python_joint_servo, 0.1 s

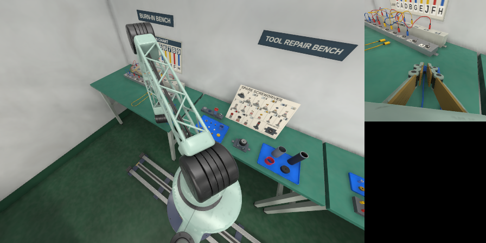R joints 29 69 131 -153 80 10, 621 -504 828, 45 -76 -47, -86 -51 0, 12. Torso joints 224. Base. Camera 23 147 1648, 36 -52 -78, -82 -57 0
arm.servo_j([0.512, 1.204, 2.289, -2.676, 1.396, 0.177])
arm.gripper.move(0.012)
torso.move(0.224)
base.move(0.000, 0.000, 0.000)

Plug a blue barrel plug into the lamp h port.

arm.servo_j([0.512, 1.171, 2.301, -2.670, 1.372, 0.169])
arm.gripper.move(0.000)
